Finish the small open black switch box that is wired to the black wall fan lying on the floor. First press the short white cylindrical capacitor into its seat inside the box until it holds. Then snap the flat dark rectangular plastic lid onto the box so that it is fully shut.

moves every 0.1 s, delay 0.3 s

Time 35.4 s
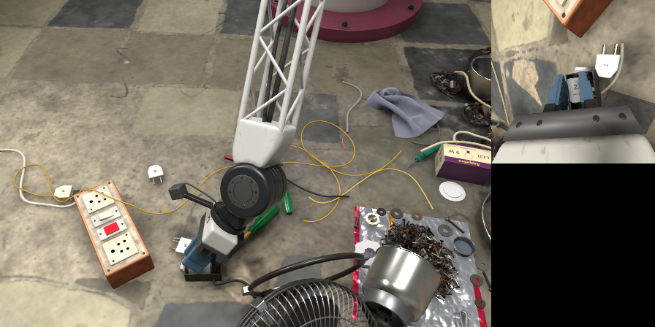C550 R471678341441575470502539592021e537525455

hold
hold
hold
hold
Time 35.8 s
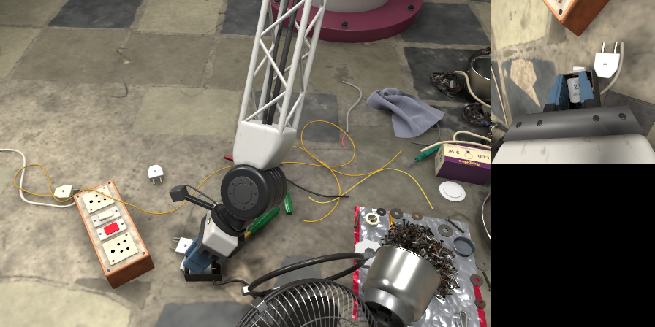C550 R471679340440574470502539592031e538529457

hold
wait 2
R500498500504500500500
R501496499509500500500
R501494498511500500500
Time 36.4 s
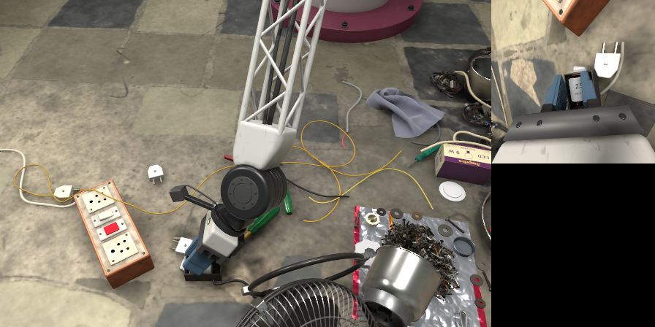C550 R471679340440574470502539592026e538528457

R501495500510500499500
R501496500506500499500
hold
hold
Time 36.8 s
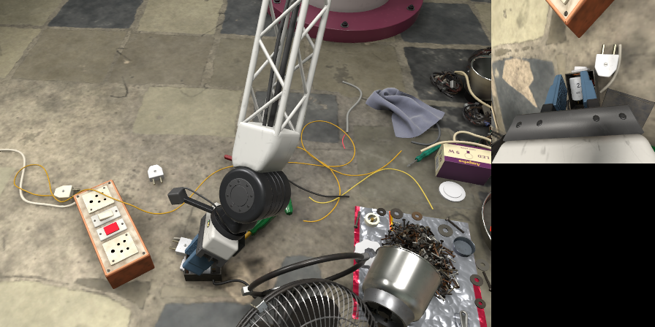C550 R471677340441578480502526596026e538528455

R500500499500500500474
hold
hold
hold
